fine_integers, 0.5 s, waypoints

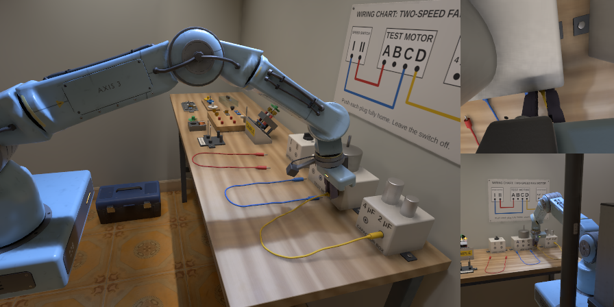R 787 -1 48, 25 0 -97, 0 -100 0, 11. Camera 365 -526 439, 25 87 -43, 97 -26 3
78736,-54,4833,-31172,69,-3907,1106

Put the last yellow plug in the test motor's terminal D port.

78700,-47,4833,-31080,90,-4063,2630
